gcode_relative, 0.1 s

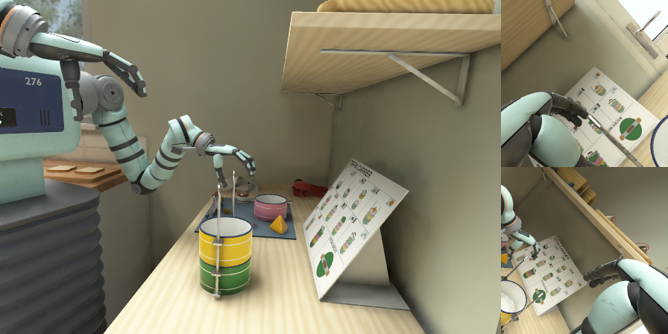R 382 -28 1267, 27 33 -91, 58 70 42, 81, tips 13 -10 103, 20 89 104, 5 90 105. L 455 287 1093, 46 2 -89, -87 -19 -45, 66, tips 13 0 104, 20 -79 105, 5 -79 105. Base. Camera 768 -348 1259, -39 90 -19, 91 41 4

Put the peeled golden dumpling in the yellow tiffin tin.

T1 G91 G1 X-0.4 Y0.6 Z0.1
T2 G91 G1 X4.5 Y23.1 Z-3.4 A-1.4 B1.2 C3.8 S66.0
